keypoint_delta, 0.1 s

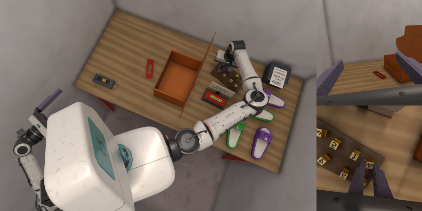R 371 1073 474, 0 100 0, -94 0 34, 17. L -389 818 216, 64 0 77, 76 -14 -64, 128. Base. Camera 1940, 0 97 23, 100 0 0

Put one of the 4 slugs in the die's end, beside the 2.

R500472501484500506516500494 L500500500 B500500500
